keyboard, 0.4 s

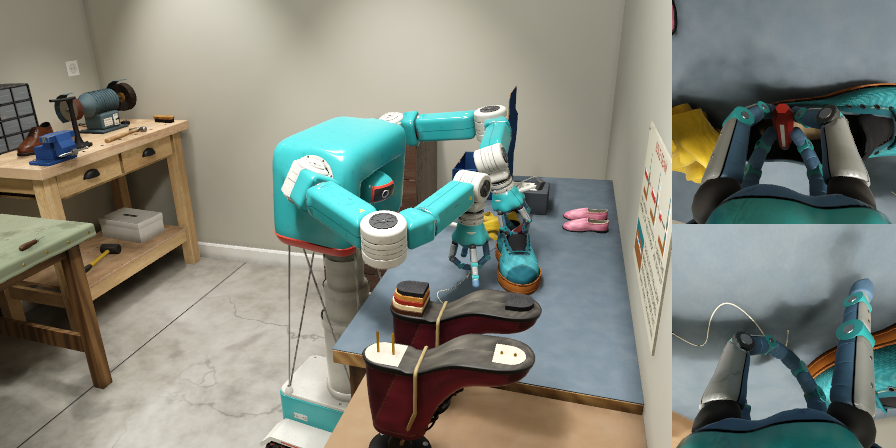R 286 622 1246, 0 100 0, 100 0 -5, 0, tips 0 -5 110, 84 0 118, 0 5 110, -87 0 116. L 449 584 1390, 39 92 2, 45 -18 -87, 22, tips 0 16 122, 18 0 124, 0 -19 122, -19 0 121. Base. Camera 668, -2 36 93, 100 6 0

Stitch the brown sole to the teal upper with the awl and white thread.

R> d11 r12 w22 k3 e11 l10 L> x15
